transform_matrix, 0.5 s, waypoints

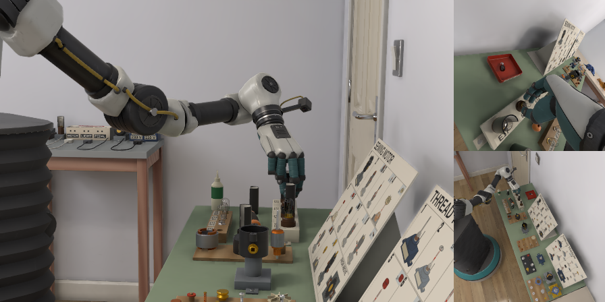R 593 -294 68, 0 0 -100, -33 -94 0, 15, tips 15 31 124, 24 62 126, 6 61 125, -11 43 56, -22 42 51. Base. Camera -418 -1202 357, 67 73 -15, 74 -68 1
matrix: 0.944 -0.329 -0.003 0.593 -0.329 -0.944 0.001 -0.294 -0.004 0.000 -1.000 0.068; gripper: 0.015; thumb: 0.015 0.031 0.124; index: 0.024 0.062 0.126; middle: 0.006 0.061 0.125; ring: -0.011 0.043 0.056; little: -0.022 0.042 0.051
base: 0.000 0.000 0.000

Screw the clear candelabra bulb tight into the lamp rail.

matrix: 0.902 0.431 -0.002 0.593 0.431 -0.902 -0.001 -0.294 -0.002 0.001 -1.000 0.067; gripper: 0.021; thumb: 0.015 0.028 0.125; index: 0.024 0.064 0.126; middle: 0.006 0.064 0.126; ring: -0.010 0.042 0.062; little: -0.022 0.041 0.056
